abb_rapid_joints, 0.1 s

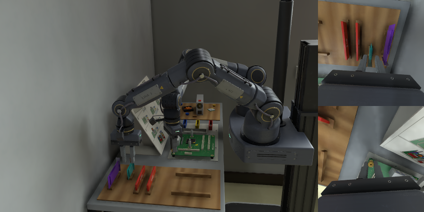R joints -19 78 43 75 -63 70 -129, 427 165 40, -1 0 -100, 48 -88 0, 17. L joints 16 48 5 68 -26 62 -91, 581 344 82, 0 -1 -100, 100 -2 0, 24. Torso joints 499. Base. Camera 257 1326 679, 18 -92 -35, -98 -17 -5
T_ROB_R: MoveAbsJ [-19.2,77.5,42.6,74.7,-63.3,70.1,-129.4], vmax, fine, tool0;
T_ROB_R: g_MoveTo 16.7;
T_ROB_L: MoveAbsJ [15.9,48.1,5.3,68.0,-26.4,62.0,-91.3], vmax, fine, tool0;
T_ROB_L: g_MoveTo 23.5;
Set_torso [499.2];
Set_base [0.0,0.0,0.0];

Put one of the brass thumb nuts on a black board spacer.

T_ROB_R: MoveAbsJ [-19.1,78.2,42.1,74.5,-63.7,69.5,-129.3], vmax, fine, tool0;
T_ROB_R: g_MoveTo 11.5;
